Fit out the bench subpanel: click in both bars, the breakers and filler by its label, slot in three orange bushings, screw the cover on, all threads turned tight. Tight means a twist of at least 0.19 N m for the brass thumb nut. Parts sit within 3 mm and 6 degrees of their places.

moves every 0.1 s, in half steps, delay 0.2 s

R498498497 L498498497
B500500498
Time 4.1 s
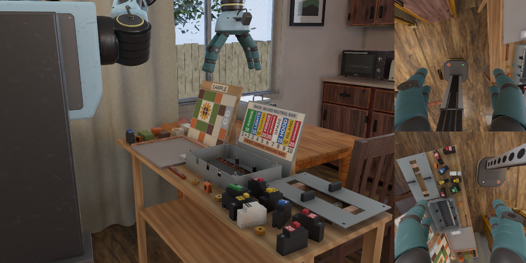C514 R523511479500600500406500466112t519434631i519566631m481566631r481434631e456459514 L393513529500600500594500534111t519566631i519434631m481434631r481566631e336470478

B501498493
B503497486
B505495479
B506493472
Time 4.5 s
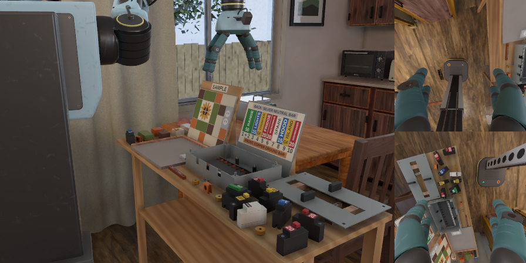C514 R524511477500600500405500468112t519434631i519566631m481566631r481434631e457459514 L394512529500600500595500533111t519566631i519434631m481434631r481566631e336470479

B507492465
B508491459
B509489453
B510487447
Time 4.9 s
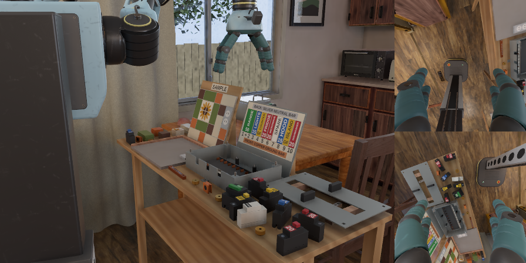C514 R532511470500600500402500478112t519434631i519566631m481566631r481434631e470459513 L409513535500600500598500522111t519566631i519434631m481434631r481566631e346470492

R500500497 B512486442
L500500497 B513485437
B513484432
B514483428
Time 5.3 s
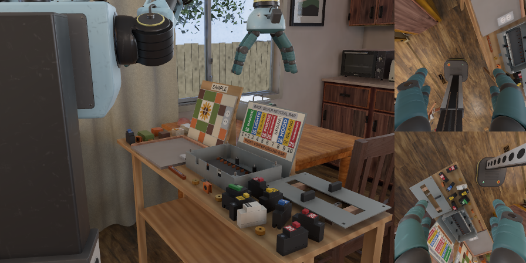C514 R543511455500600500400500495112t519434631i519566631m481566631r481434631e489459508 L433512540500600500600500505111t519566631i519434631m481434631r481566631e364470508

B515482425
B515481422
B515480419
B515480417
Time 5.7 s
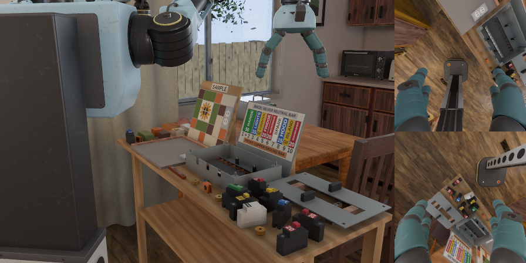C514 R552511436500600500401500515112t519434631i519566631m481566631r481434631e507459500 L460513541500600500599500486111t519566631i519434631m481434631r481566631e383470521

B516480416
B516480415
B516479415
B516479416
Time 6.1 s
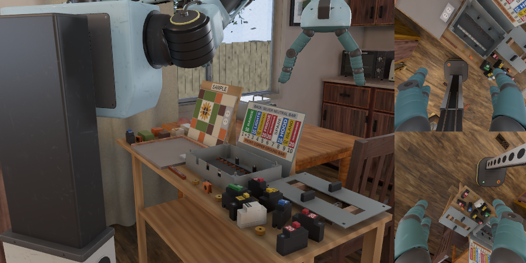C514 R559511406500600500409500542112t519434631i519566631m481566631r481434631e535459478 L500513533500600500591500458111t519566631i519434631m481434631r481566631e424470536

B516480417
B516481418
B515481420
B515481423
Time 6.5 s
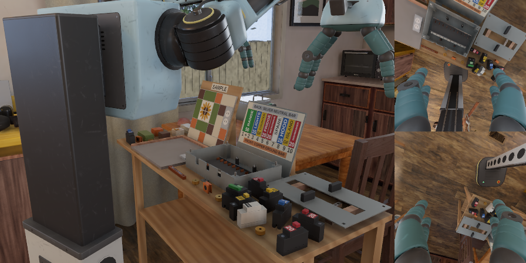C514 R557511379500600500423500563112t519434631i519566631m481566631r481434631e553459454 L532513516499600500578501437111t519566631i519434631m481434631r481566631e460470539

B514482427
B513484431
B512485435
B512486439
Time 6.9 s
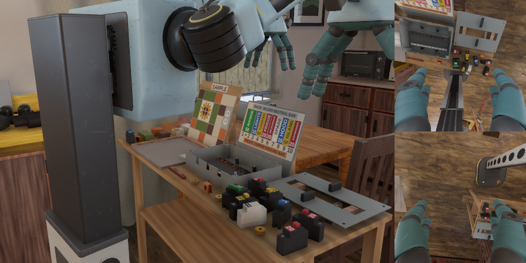C514 R550511356500600500439500579112t519434631i519566631m481566631r481434631e562459430 L556513495500600500562501421111t519566631i519434631m481434631r481566631e491470533

B511487445
B510488451
B509489457
B508491462
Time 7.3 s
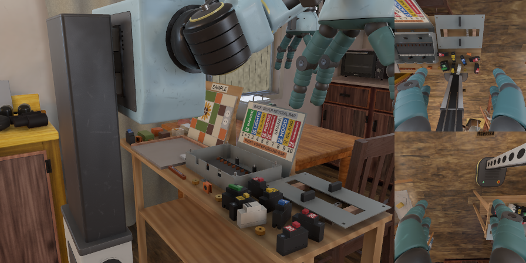C514 R542511340500600500453500588112t519434631i519566631m481566631r481434631e566459411 L571513476500600500548500412111t519566631i519434631m481434631r481566631e513470525

B506493469
B505495476
B503496483
B502498490
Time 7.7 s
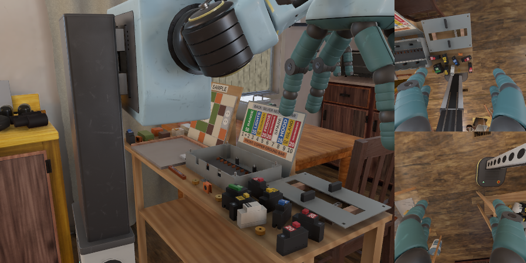C514 R536511331500600500461500592112t519434631i519566631m481566631r481434631e567459402 L578513465500600500539501408111t519566631i519434631m481434631r481566631e523470519

hold
hold
hold
R497506502e501508502 L496506501e502508496
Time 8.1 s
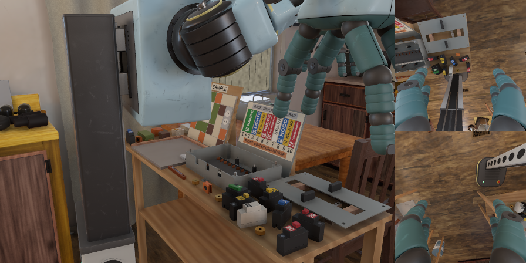C514 R534511330500600500463500593112t519434631i519566631m481566631r481434631e567459398 L579513462500600500537500407111t519566631i519434631m481434631r481566631e527470517

R497520500e501522502 L497520500e500522497
R497538500e501540502 L497538500e500540497
R497554500e501554502 L498556501e502554499
R497564502e503560500 L497566502e503562500
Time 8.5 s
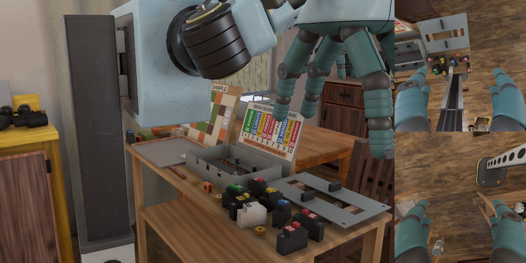C514 R534513330500600500463500593112t519434631i519566631m481566631r481434631e567460398 L579514462500600500537500407111t519566631i519434631m481434631r481566631e527471517

R497564502e503560500 L497564502e501560502
R497558502e501556502 L497558502e502558499
R497546502e500554503 L497546502e500552497
R496528501e497542502 L496528501e499540496
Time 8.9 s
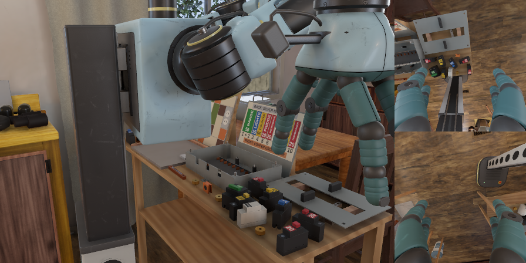C514 R534523330500600500463500593112t519434631i519566631m481566631r481434631e567468398 L579525462500600500537500407111t519566631i519434631m481434631r481566631e527480517

hold
hold
hold
hold
